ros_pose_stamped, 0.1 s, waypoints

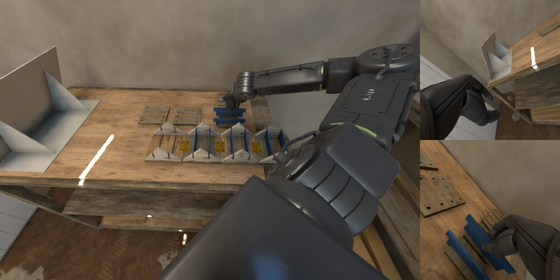R 430 -490 76, 0 0 -100, 82 -58 0, 0, tips 13 35 104, 18 49 105, 3 46 105, -11 42 102, -23 44 91. L 439 359 193, 25 -7 -97, -93 25 -26, 12, tips 12 -22 104, 12 -57 105, 5 -37 62, -8 -34 56, -18 -33 50. Base. Head -44 50. Camera 107 -54 526, 45 -44 -77, -70 -72 0
right_pose: {position: {x: 0.4304, y: -0.4902, z: 0.0759}, orientation: {x: 0.888, y: 0.459, z: 0.000, w: 0.000}}
right_gripper: {position: 0.0000}
right_thumb: {thumb_x: 0.0134, thumb_y: 0.0350, thumb_z: 0.1042}
right_index: {index_x: 0.0179, index_y: 0.0487, index_z: 0.1050}
right_middle: {middle_x: 0.0033, middle_y: 0.0458, middle_z: 0.1045}
right_ring: {ring_x: -0.0106, ring_y: 0.0423, ring_z: 0.1016}
right_little: {little_x: -0.0232, little_y: 0.0442, little_z: 0.0913}
left_pose: {position: {x: 0.4386, y: 0.3588, z: 0.1927}, orientation: {x: -0.602, y: 0.788, z: -0.103, w: 0.078}}
left_gripper: {position: 0.0117}
left_thumb: {thumb_x: 0.0120, thumb_y: -0.0222, thumb_z: 0.1040}
left_index: {index_x: 0.0125, index_y: -0.0565, index_z: 0.1052}
left_middle: {middle_x: 0.0054, middle_y: -0.0366, middle_z: 0.0624}
left_ring: {ring_x: -0.0082, ring_y: -0.0336, ring_z: 0.0556}
left_little: {little_x: -0.0181, little_y: -0.0326, little_z: 0.0501}
base: {forward: 0.0000, left: 0.0000, turn_left: 0.000}
head: {pan: -0.773, tilt: 0.880}

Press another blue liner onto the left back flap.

right_pose: {position: {x: 0.4319, y: -0.4798, z: 0.1292}, orientation: {x: 0.888, y: 0.459, z: -0.001, w: 0.000}}
right_thumb: {thumb_x: 0.0138, thumb_y: 0.0468, thumb_z: 0.0997}
right_index: {index_x: 0.0175, index_y: 0.0436, index_z: 0.1033}
right_middle: {middle_x: 0.0035, middle_y: 0.0439, middle_z: 0.1039}
right_ring: {ring_x: -0.0103, ring_y: 0.0404, ring_z: 0.1012}
left_pose: {position: {x: 0.4381, y: 0.3594, z: 0.1928}, orientation: {x: -0.602, y: 0.788, z: -0.103, w: 0.078}}
left_gripper: {position: 0.0120}
left_thumb: {thumb_x: 0.0121, thumb_y: -0.0220, thumb_z: 0.1041}
left_index: {index_x: 0.0123, index_y: -0.0567, index_z: 0.1051}
left_middle: {middle_x: 0.0049, middle_y: -0.0365, middle_z: 0.0623}
left_ring: {ring_x: -0.0083, ring_y: -0.0337, ring_z: 0.0559}
left_little: {little_x: -0.0178, little_y: -0.0325, little_z: 0.0501}
base: {forward: -0.0003, left: 0.0000, turn_left: 0.001}
head: {pan: -0.767, tilt: 0.881}
